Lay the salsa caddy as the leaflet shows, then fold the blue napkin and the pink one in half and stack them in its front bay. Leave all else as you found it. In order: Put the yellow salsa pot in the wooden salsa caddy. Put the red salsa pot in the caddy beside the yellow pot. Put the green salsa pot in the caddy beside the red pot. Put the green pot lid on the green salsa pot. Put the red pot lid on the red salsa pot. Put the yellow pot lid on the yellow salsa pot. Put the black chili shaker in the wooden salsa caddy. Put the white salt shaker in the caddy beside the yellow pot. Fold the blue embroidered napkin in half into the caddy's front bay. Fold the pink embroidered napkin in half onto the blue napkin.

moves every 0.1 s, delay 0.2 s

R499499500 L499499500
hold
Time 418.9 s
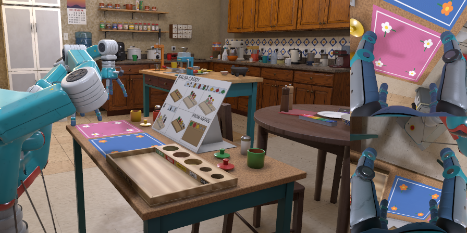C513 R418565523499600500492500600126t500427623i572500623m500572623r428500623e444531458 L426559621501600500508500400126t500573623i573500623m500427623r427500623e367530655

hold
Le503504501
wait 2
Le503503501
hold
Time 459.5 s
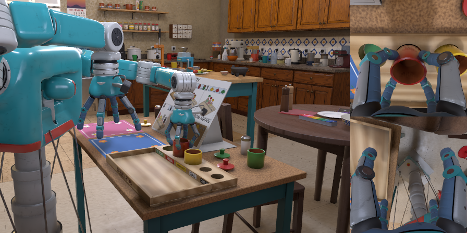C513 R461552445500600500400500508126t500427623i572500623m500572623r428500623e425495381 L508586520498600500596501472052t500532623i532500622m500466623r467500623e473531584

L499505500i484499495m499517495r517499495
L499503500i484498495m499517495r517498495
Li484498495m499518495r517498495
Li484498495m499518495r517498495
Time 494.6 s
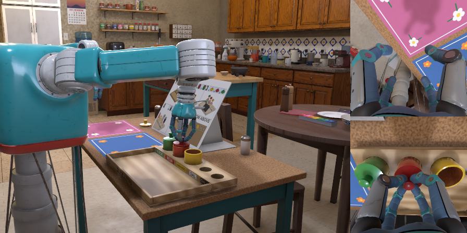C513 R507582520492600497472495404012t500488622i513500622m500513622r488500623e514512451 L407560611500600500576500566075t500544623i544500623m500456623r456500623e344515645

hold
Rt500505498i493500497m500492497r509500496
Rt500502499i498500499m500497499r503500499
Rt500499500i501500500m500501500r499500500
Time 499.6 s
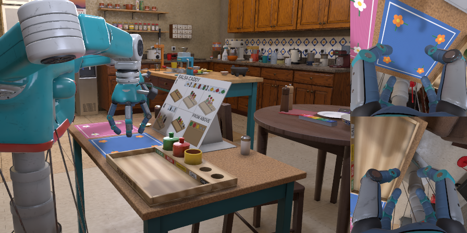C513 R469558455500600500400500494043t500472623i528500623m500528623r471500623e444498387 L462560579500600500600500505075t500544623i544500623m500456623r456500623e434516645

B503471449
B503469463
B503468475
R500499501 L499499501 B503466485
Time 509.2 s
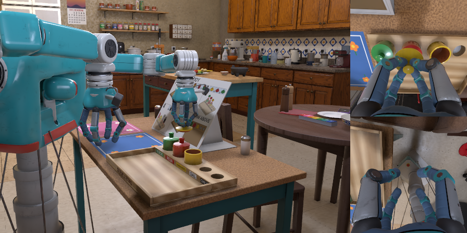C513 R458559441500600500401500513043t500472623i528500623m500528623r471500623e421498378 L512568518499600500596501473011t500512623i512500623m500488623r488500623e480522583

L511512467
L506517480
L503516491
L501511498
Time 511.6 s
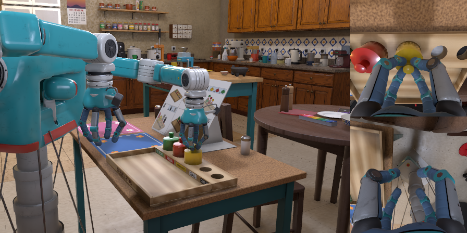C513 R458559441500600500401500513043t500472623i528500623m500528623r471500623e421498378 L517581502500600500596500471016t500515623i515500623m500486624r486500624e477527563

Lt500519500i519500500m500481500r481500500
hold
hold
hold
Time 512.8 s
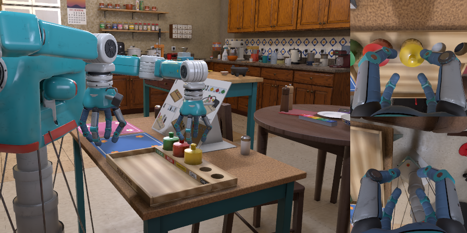C513 R458559441500600500401500513043t500472623i528500623m500528623r471500623e421498378 L515574508500600500596499471056t500535623i535500623m500466624r466500624e479524571

L476497551
L476499551
L475499551500500501500
L475499551
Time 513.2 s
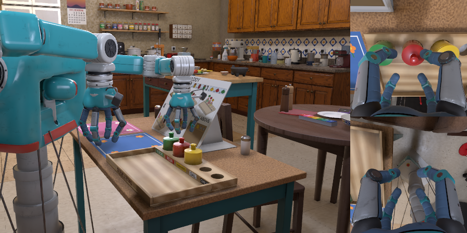C513 R457559441500600500401500513043t500472623i528500623m500528623r471500623e421498378 L505573529501600499596499472056t500535623i535500623m500466624r466500624e478525597

L476498551
L476499551
L476499551
L476499551
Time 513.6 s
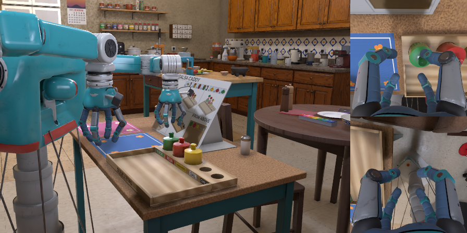C513 R457559441500600500401500513043t500472623i528500623m500528623r471500623e421498378 L495573551500600499596499472056t500535623i535500623m500466624r466500624e470524620

L476498551
L476499551
L476499551
L476499551
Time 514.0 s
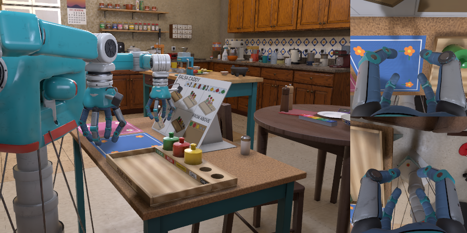C513 R457559441500600500401500513043t500472623i528500623m500528623r471500623e421498378 L485573573500600500596499472056t500535623i535500623m500466624r466500624e454520639

L476498551
L476498551
L476499551
L477499551
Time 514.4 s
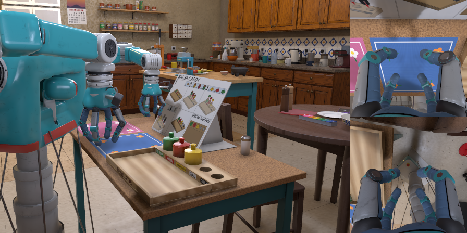C513 R457559441500600500401500513043t500472623i528500623m500528623r471500623e421498378 L474573595500600500596500472056t500535623i535500623m500466624r466500624e431509653

L477499552
L476499552
L476498551500499500500
L477498551e463472488
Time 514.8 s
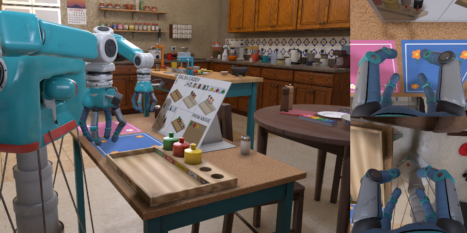C513 R457559441500600500401500513043t500472623i528500623m500528623r471500623e421498378 L464573617500600500596500471056t500535623i535500623m500466624r466500624e408490654

L481499553
L485499554
L493499555
L502499555
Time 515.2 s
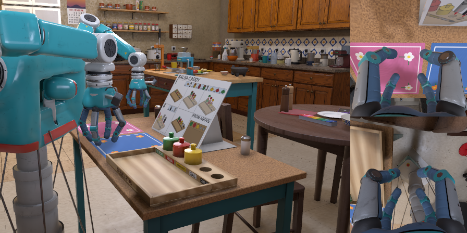C513 R457558441500600500401500513043t500472623i528500623m500528623r471500623e421498378 L456573640500600500596499472056t500535623i535500623m500466624r466500624e395481649

L512500554
L520500552
L525500550
L527499548
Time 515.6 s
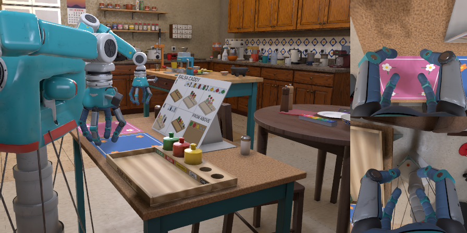C513 R457559441500600500401500513043t500472623i528500623m500528623r471500623e421498378 L460573663500600500596500472056t500535623i535500623m500466624r466500624e398484651

L529499548501500500500
L529500548
L525501542
L520501534
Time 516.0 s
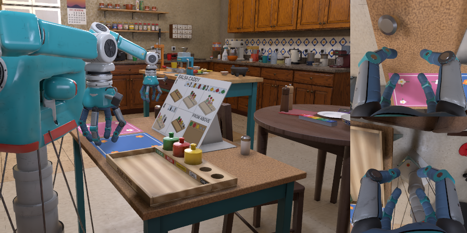C513 R457559441500600500401500513043t500472623i528500623m500528623r471500623e421498378 L472573684500600499596500472056t500535623i535500623m500466624r466500624e411495655

L513502524
L508503515
L503502508
hold
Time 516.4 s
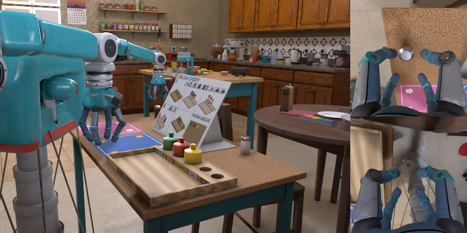C513 R457559441500600500401500513043t500472623i528500623m500528623r471500623e421498378 L479575695500600500596500472056t500535623i535500623m500466624r466500624e420505656

hold
hold
L498504500t500501500i501500500m500499500r498500500
L497509499
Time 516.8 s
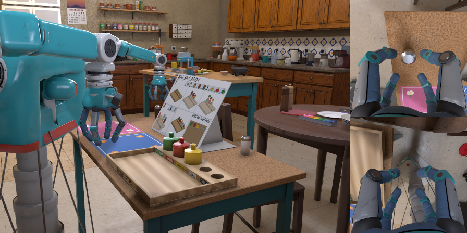C513 R457559441500600500401500513043t500472623i528500623m500528623r471500623e421498378 L479575696500600500596500472056t500535623i535500623m500466624r466500624e421505656

L496515499
L497518499
L498518499
L499516500
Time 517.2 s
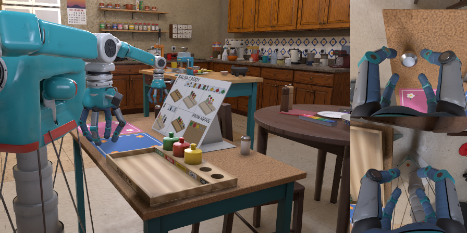C513 R457559441500600500401500513043t500472623i528500623m500528623r471500623e421498378 L478582695500600500596500472057t500536623i535500623m500465624r464500624e421507656

L499513500
L500510500
L500504500
hold
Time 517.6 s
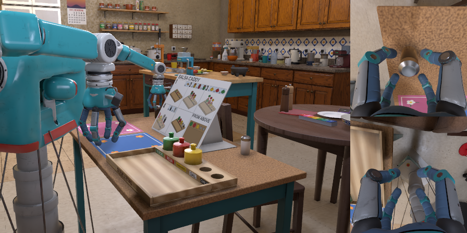C513 R457559441500600500401500513043t500472623i528500623m500528623r471500623e421498378 L478588695500600500596500472057t500536623i535500623m500465624r464500624e422509657

L499499500
hold
Lt500496500i496500500m500505500r505500500
Lt500495500i495500500m500506500r506500500
Lt500495500i495500500m500506500r506500500
Lt500495500i495500500m500506500r506500500
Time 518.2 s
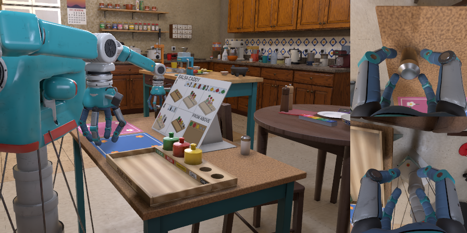C513 R457559441500600500401500513043t500472623i528500623m500528623r471500623e421498378 L478588695500600500596500472054t500534623i534500623m500467624r466500624e422509657

Lt500495500i495500500m500506500r506500500
Lt500495500i495500500m500506500r506500500
Lt500495500i495500500m500506500r506500500
Lt500495500i495500500m500506499r506500499
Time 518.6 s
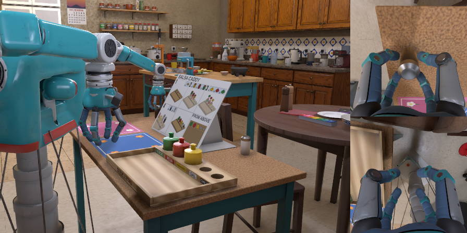C513 R457559441500600500401500513043t500472623i528500623m500528623r471500623e421498378 L478588695500600500596500472040t500527623i528500623m500474624r473500624e422509657

Lt500495500i495500500m500507499r506500499
Lt500500499i495500500m500501499r501500499
Lt500497498i497500498m500505498r505500498
Lt500492497i491500496m500511495r511500496
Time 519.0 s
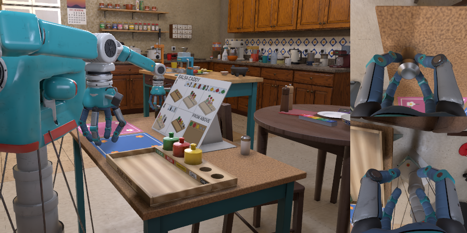C513 R457559441500600500401500513043t500472623i528500623m500528623r471500623e421498378 L478588695500600500596500472033t500524624i523500624m500477624r477500624e422509657

Lt500488496i486500494m500517493r517500493
Lt500491497i489500496m500514495r513500495
L499497500
L500491500
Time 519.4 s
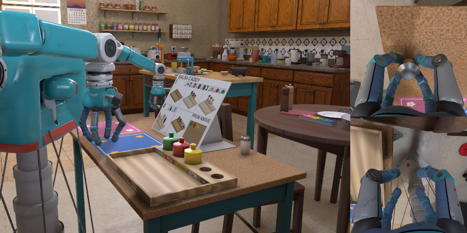C513 R457559441500600500401500513043t500472623i528500623m500528623r471500623e421498378 L478588695500600500596500472031t500522623i522500623m500478623r478500623e422510657

L500482500
L500471500
L499462500t500491496i488500495m500514494r513500494
L498454498t500490496i486500494m500516493r515500494
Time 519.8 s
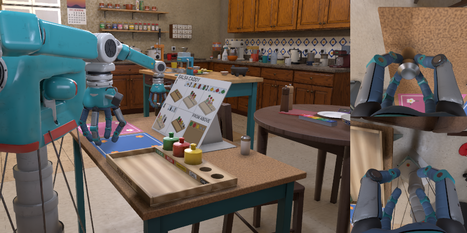C513 R457559441500600500401500513043t500472623i528500623m500528623r471500623e421498378 L478582695500600500596500472031t500523623i523500623m500478624r478500623e421507656

L497449493t500489495i485500493m500517492r517500493
L492454479t500488495i484500493m500518491r517500492
L486464465
L482477456e467474495
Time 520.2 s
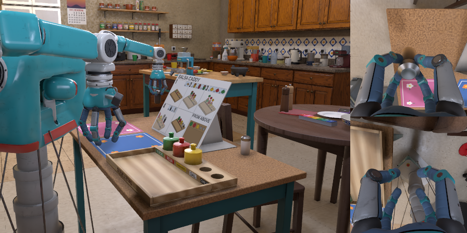C513 R457559441500600500401500513043t500472623i528500623m500528623r471500623e421498378 L476562691500600500596500472030t500522623i522500623m500479623r478500623e414497655

L481488451
L480496448
L480499448
L482499447
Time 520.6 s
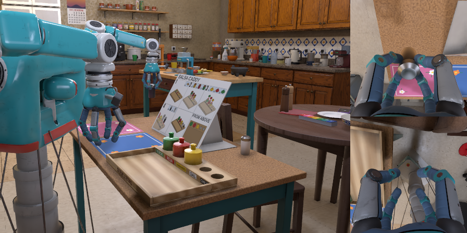C513 R457559441500600500401500513043t500472623i528500623m500528623r471500623e421498378 L469556671500600501596500472030t500522623i522500623m500479623r478500623e400487652

L485499446
L489499446
L493499445
L498498445
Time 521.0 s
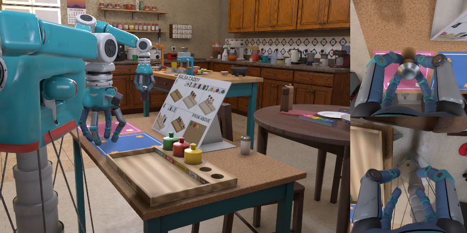C513 R457559441500600500401500513043t500472623i528500623m500528623r471500623e421498378 L462557648500600501596500472030t500522623i522500623m500479623r478500623e393481649

L502498445e515510506
L506499446
L509499446
L510499446
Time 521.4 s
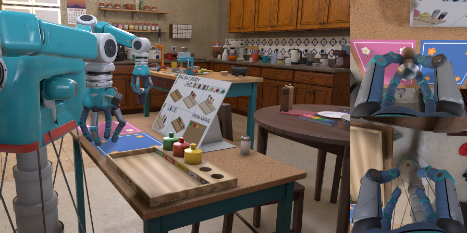C513 R457559441500600500401500513043t500472623i528500623m500528623r471500623e421498378 L463556624500600501596500472030t500522623i522500623m500479623r478500623e399485651

L510499445
L510499446
L510499446
L510498446e566536483
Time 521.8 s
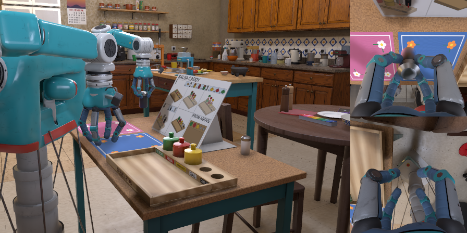C513 R457558441500600500401500513043t500472623i528500623m500528623r471500623e421498378 L468557600500600500596500472030t500522623i522500623m500479623r478500623e420498654

L510498446500500500500e565531474
L509499448e559524468
L508501452
L506503461
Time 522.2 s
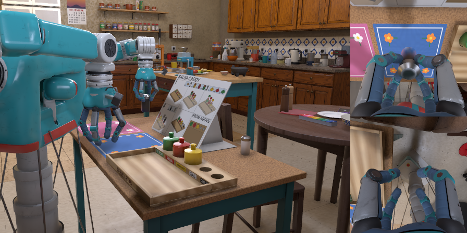C513 R457559441500600500401500513043t500472623i528500623m500528623r471500623e421498378 L472556577500600500596500472030t500522623i522500623m500479623r478500623e447511645

L504505472
L501503485
hold
hold
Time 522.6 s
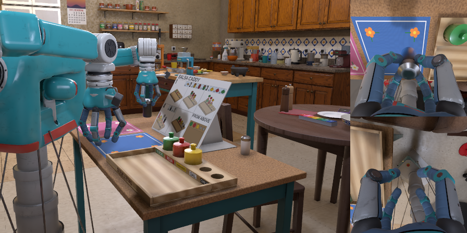C513 R457559441500600500401500513043t500472623i528500623m500528623r471500623e421498378 L474559565500600500596500472030t500522623i522500623m500479623r478500623e459516634

hold
B500500497
B499500487
B498500471
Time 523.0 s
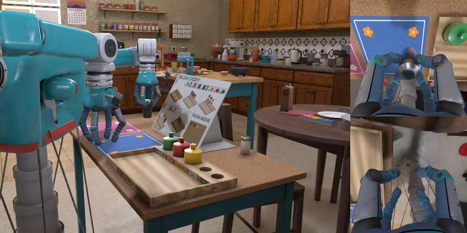C513 R457559441500600500401500513043t500472623i528500623m500528623r471500623e421498378 L474559565500600500596500472030t500522623i522500623m500479623r478500623e459516634

L499498499 B498499455
R498499499 B498498444
B497497435
R500499499 L500499499 B496496428
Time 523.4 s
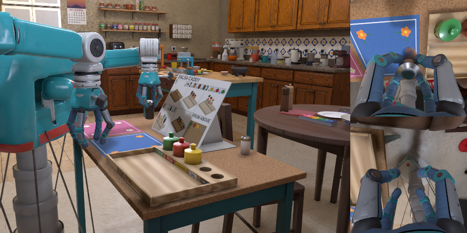C513 R448558434500600500403500524043t500472623i528500623m500528623r471500623e405498376 L479558555500600500592500462030t500522623i522500623m500479623r478500623e471516626

B496493426
B497491426
B497489428
B497487437
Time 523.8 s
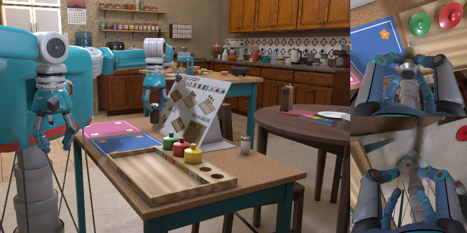C513 R429558424500600500410500544043t500472623i528500623m500528623r471500623e375498376 L484558536500600500583500444030t500522623i522500623m500479623r478500623e492516607

B497484449
B497482462
B497481477
L500499501
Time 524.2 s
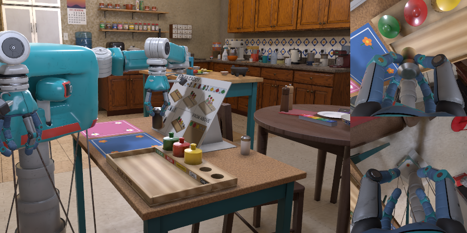C513 R415559419500600500418500557043t500472623i528500623m500528623r471500623e354498380 L487558521500600500573500432030t500522623i522500623m500479623r478500623e505516590

L499498502
R499498501
hold
hold
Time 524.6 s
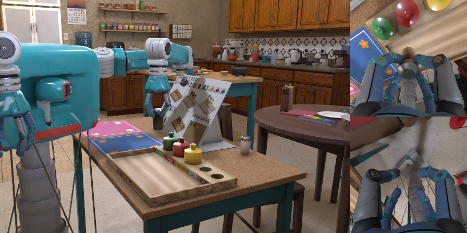C513 R414558418500600500419500559043t500472623i528500623m500528623r471500623e351498381 L487558519500600500572500430030t500522623i522500623m500479623r478500623e507516588

hold
Lm499517492
hold
hold
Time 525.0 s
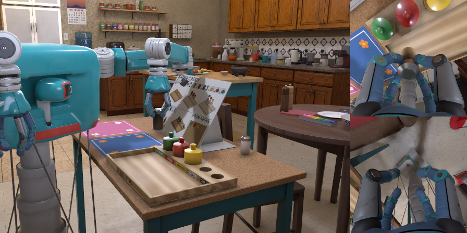C513 R414558418500600500419500559043t500472623i528500623m500528623r471500623e352498381 L487558519500600500572500430030t500522623i522500623m500479623r478500623e507516588

L505500495500497500500m499518492 B500500500
L511501489500494500500m499518492
L519503480500492500500m499518492
L524503475500492499500m499518492
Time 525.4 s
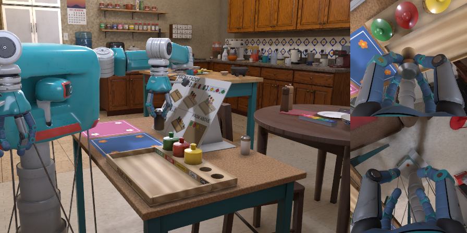C513 R415559418500600500419500558043t500472623i528500623m500528623r471500623e353498380 L490559516500600500575500434030t500522623i522500623m500479623r478500623e508517586

R497498501 L530504468500491499500m499518492
L536506462500490500500m499518492
L539507460500490500500m499518492
L538507461500489499500m499518492
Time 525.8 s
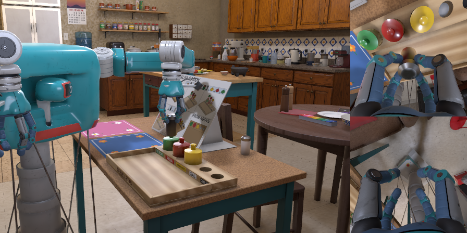C513 R414558418500600500419500558043t500472623i528500623m500528623r471500623e352498380 L503562503499600500583501444030t500522623i522500623m500479623r478500623e509520574

L538506462499489499500m499518492
L538506462499489499500m499518492
R501499500 L539508462499490499500m499518492
L537512463500491499500m499518492
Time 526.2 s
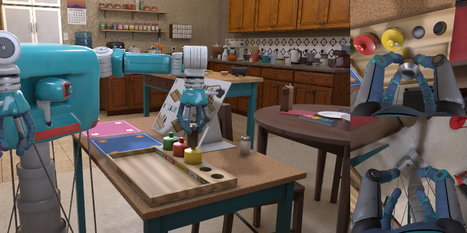C513 R414558418500600500419500559043t500472623i528500623m500528623r471500623e351498381 L520565486499600500591501458030t500522623i522500623m500479623r478500623e508522557

L528518471500492499500m499518492
L518522481499493499500m499518492
L509520491499495499500m499518492
L503515497m499518492
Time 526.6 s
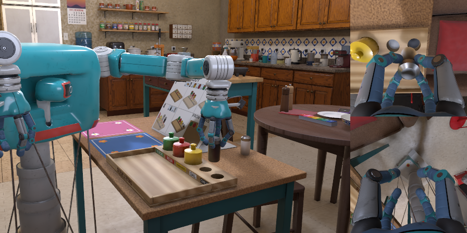C513 R414559418500600500419500559043t500472623i528500623m500528623r471500623e352498381 L532573474499600500595501470030t500522623i522500623m500479623r478500623e504524540

L500508500500499499500m498518492
Lm498518492
Lm498518492
Lm498518492
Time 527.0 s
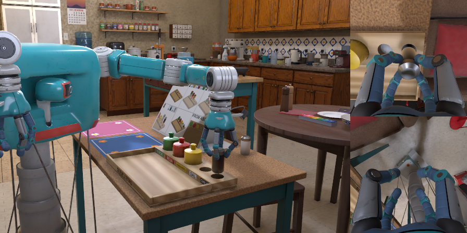C513 R414559418500600500419500559043t500472623i528500623m500528623r471500623e352498381 L533578473500600500596500472030t500522623i522500623m500479623r478500623e503526539

Lm498518492
L500503500499500501500m498518492
L500507500498500502500m498518492
L499507500m498518492
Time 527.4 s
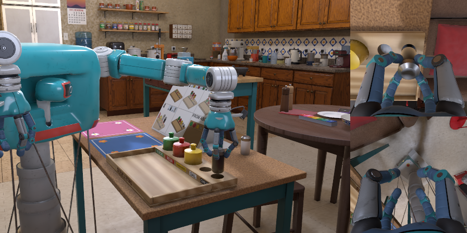C513 R414559418500600500419500559043t500472623i528500623m500528623r471500623e352498381 L533578473500600500596500472030t500522623i522500623m500479623r478500623e503526539

L499505500m498518492
L499505500m498518492
L499506501m498518492
L499507501m498518492
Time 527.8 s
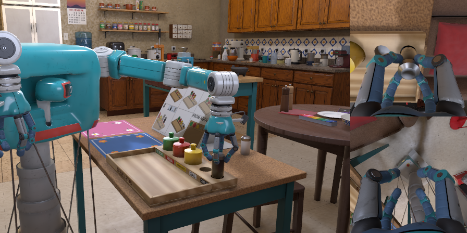C513 R414559418500600500419500559043t500472623i528500623m500528623r471500623e352498381 L533582473498600499596501472030t500522623i522500623m500479623r478500623e503528539

L499507501m498518492
L499506501m498518492
L500505501m498518492
L500502500m498518492
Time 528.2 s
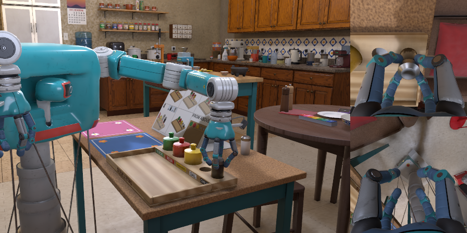C513 R414559418500600500419500559043t500472623i528500623m500528623r471500623e352498381 L533586473498600499596501472030t500522623i522500623m500479623r478500623e503530539

Lm498518492
Lm498518492
Lm498518492
Lt500491496i488500495m499514494r513500494
Lt500497499i496500499m499505499r505500499
Lt500501500i501500500m500499500r499500500
Lt500502500i502500500m500498500r498500500
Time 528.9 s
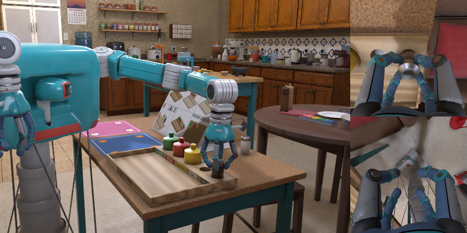C513 R414559418500600500419500559043t500472623i528500623m500528623r471500623e352498381 L533586473498600499596501472031t500522623i522500623m500479623r478500623e503531539

Lt500503500i503500500m500497500r497500500
Lt500504500i504500500m500496500r496500500
L499499501t500509500i509500500m500489500r490500500
Lm500491499
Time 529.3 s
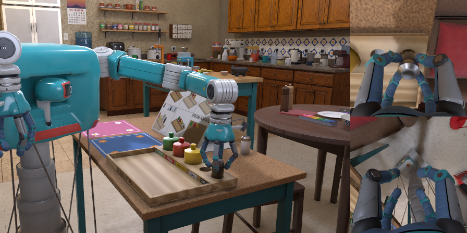C513 R414559418500600500419500559043t500472623i528500623m500528623r471500623e352498381 L533587473498600499596501472036t500525623i525500623m500476624r475500623e503531539

hold
hold
L500497500m500499500
L500489500
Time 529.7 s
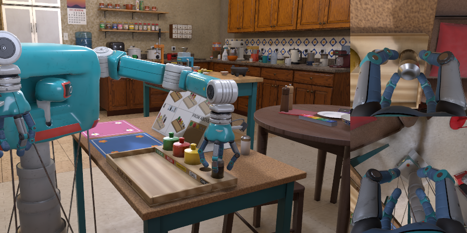C513 R414559418500600500419500559043t500472623i528500623m500528623r471500623e352498381 L533587473498600499596501472053t500533623i533500623m500467623r467500624e503531539

L499479500
L499467501
L499459501500501500500
L495453504500503500500
